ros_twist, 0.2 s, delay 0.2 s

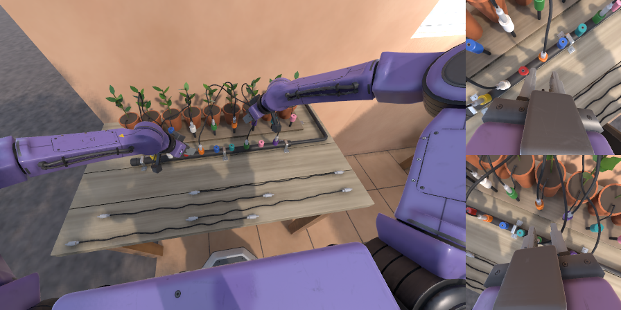R 627 -158 184, 49 25 -83, 53 -85 6, 30. L 544 103 129, 41 -36 -84, -71 -70 -5, 30. Base. Camera 122 -10 658, 57 -9 -82, -15 -99 0

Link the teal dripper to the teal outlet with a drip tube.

right_twist: {linear: {x: -0.001, y: -0.004, z: 0.001}, angular: {x: -0.04, y: 0.01, z: 0.00}}
right_gripper: {position: 0.022}
left_twist: {linear: {x: -0.001, y: 0.002, z: 0.001}, angular: {x: 0.01, y: 0.01, z: -0.01}}
left_gripper: {position: 0.022}
cmd_vel: {linear: {x: 0.000, y: 0.000}, angular: {z: 0.00}}
